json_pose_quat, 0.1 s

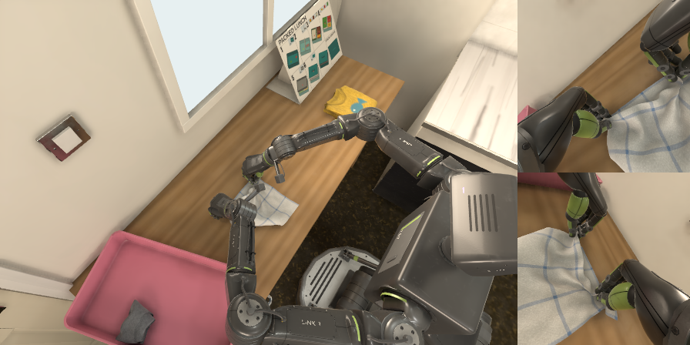R 602 -1 24, 1 1 -100, 79 62 2, 0, tips 14 40 125, 23 49 125, 5 49 126, -13 47 122, -28 49 109. L 603 153 26, 1 -2 -100, -100 5 -2, 0, tips 15 -40 125, 22 -52 126, 4 -49 126, -13 -48 122, -28 -48 109. Base. Camera 275 387 980, 30 -39 -87, -80 -60 -1
{"right": {"position": [0.602, -0.001, 0.024], "rotation": [0.004, 0.438, 0.899, 0.009], "gripper": 0.000, "thumb": [0.014, 0.040, 0.125], "index": [0.023, 0.049, 0.125], "middle": [0.005, 0.049, 0.126], "ring": [-0.013, 0.047, 0.122], "little": [-0.028, 0.049, 0.109]}, "left": {"position": [0.603, 0.153, 0.026], "rotation": [0.001, 0.691, -0.723, 0.011], "gripper": 0.000, "thumb": [0.015, -0.040, 0.125], "index": [0.022, -0.052, 0.126], "middle": [0.004, -0.049, 0.126], "ring": [-0.013, -0.048, 0.122], "little": [-0.028, -0.048, 0.109]}, "base": [0.000, 0.000, 0.000]}

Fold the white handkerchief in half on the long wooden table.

{"right": {"position": [0.600, -0.001, 0.027], "thumb": [0.019, 0.072, 0.110], "index": [0.018, 0.031, 0.117], "middle": [0.005, 0.038, 0.120]}, "left": {"position": [0.599, 0.154, 0.030], "thumb": [0.019, -0.071, 0.110], "index": [0.019, -0.034, 0.118], "middle": [0.005, -0.040, 0.121], "ring": [-0.013, -0.047, 0.122], "little": [-0.028, -0.049, 0.109]}}
